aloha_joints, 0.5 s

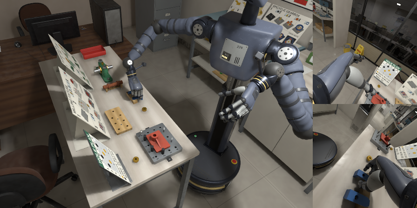R joints 3 75 -31 87 118 -54 -90, 384 -431 35, 0 0 -100, 32 95 0, 22, tips 15 21 124, 15 72 125, 6 44 74, -10 40 66, -21 39 59. L joints 43 42 -18 137 40 -90 102, 517 165 436, 46 -69 -56, -84 -55 -1, 96, tips 15 12 123, 21 -106 124, 4 -106 125, -13 -107 122, -28 -104 102. Torso joints 820. Camera 1145 386 995, -56 -48 -68, -68 74 3
[0.758, 0.739, -0.309, 2.386, 0.701, -1.578, 1.784, 1.00, 0.015, 0.012, 0.123, 0.021, -0.106, 0.124, 0.004, -0.106, 0.125, -0.013, -0.107, 0.122, -0.028, -0.104, 0.102, 0.047, 1.318, -0.536, 1.525, 2.062, -0.940, -1.567, 0.23, 0.015, 0.021, 0.124, 0.015, 0.072, 0.125, 0.006, 0.044, 0.074, -0.010, 0.040, 0.066, -0.021, 0.039, 0.059, 0.820]

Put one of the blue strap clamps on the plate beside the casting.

[0.758, 0.739, -0.309, 2.386, 0.701, -1.578, 1.784, 1.00, 0.015, 0.012, 0.123, 0.021, -0.106, 0.124, 0.004, -0.106, 0.125, -0.013, -0.107, 0.122, -0.028, -0.104, 0.102, 0.046, 1.317, -0.537, 1.525, 2.060, -0.939, -1.567, 0.15, 0.015, 0.026, 0.124, 0.015, 0.068, 0.125, 0.006, 0.043, 0.075, -0.010, 0.040, 0.066, -0.021, 0.039, 0.059, 0.820]
